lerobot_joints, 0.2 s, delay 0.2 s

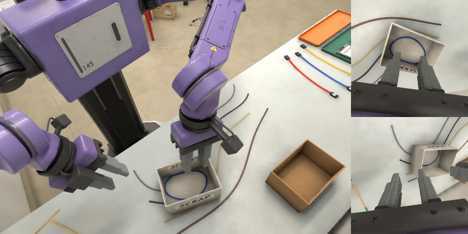R joints 144 68 43 125 93 69 -139, 453 -200 156, 22 36 -90, 18 90 40, 33. L joints 106 13 77 79 -49 -82 -110, 547 -53 127, 10 -24 -97, -29 -94 20, 34. Torso joints 666. Camera 711 -197 591, -50 35 -79, 69 71 -12
{"right_j1.pos": 143.5, "right_j2.pos": 67.7, "right_j3.pos": 43.5, "right_j4.pos": 125.0, "right_j5.pos": 93.1, "right_j6.pos": 69.2, "right_j7.pos": -138.9, "right_grip.pos": 35, "left_j1.pos": 105.7, "left_j2.pos": 12.7, "left_j3.pos": 77.0, "left_j4.pos": 78.6, "left_j5.pos": -48.7, "left_j6.pos": -81.8, "left_j7.pos": -109.9, "left_grip.pos": 36, "t1.pos": 666.4}

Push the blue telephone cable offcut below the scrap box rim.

{"right_j1.pos": 143.6, "right_j2.pos": 67.8, "right_j3.pos": 43.4, "right_j4.pos": 125.0, "right_j5.pos": 93.1, "right_j6.pos": 69.2, "right_j7.pos": -139.0, "right_grip.pos": 35, "left_j1.pos": 107.4, "left_j2.pos": 25.8, "left_j3.pos": 79.2, "left_j4.pos": 88.1, "left_j5.pos": -48.4, "left_j6.pos": -79.7, "left_j7.pos": -113.7, "left_grip.pos": 36, "t1.pos": 666.2}
